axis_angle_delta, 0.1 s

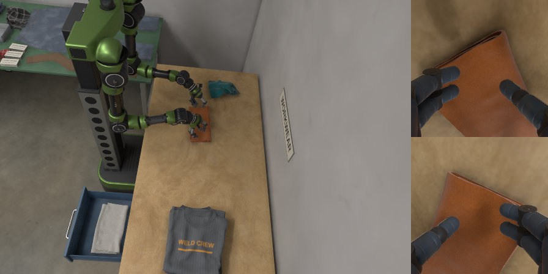R 514 -126 871, 30 -1 -95, -81 -53 -25, 44, tips 0 -31 145, 12 30 146, -12 30 146. L 504 96 872, 29 -7 -95, 84 -46 29, 44, tips 0 31 145, 12 -30 146, -12 -30 146. Base. Camera 425 -1239 2432, 7 57 -82, 99 3 10

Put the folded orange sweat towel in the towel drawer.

right position: 2.2 0.3 -0.1; rotation: -0.17 0.99 0.00 7.0; gripper: 4.4; thumb: 0.0 0.0 0.0; index: 0.0 0.0 0.0; middle: 0.0 0.0 0.0
left position: 2.1 -0.2 -0.1; rotation: 0.25 0.97 0.07 7.2; gripper: 4.4; thumb: 0.0 0.1 0.0; index: 0.0 -0.1 0.0; middle: 0.0 -0.1 0.1
base: 0.0 0.0 0.0
